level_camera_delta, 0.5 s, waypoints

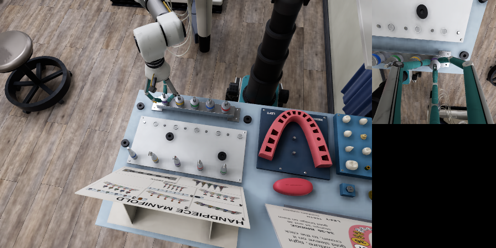R -141 811 526, 0 100 0, -80 0 60, 25, tips 0 -17 198, 19 7 199, -14 12 199. Base. Camera 868, -7 89 45, 100 8 0

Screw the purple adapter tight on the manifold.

R500500500500499500486t500499500i499501501m499499501 B500500500
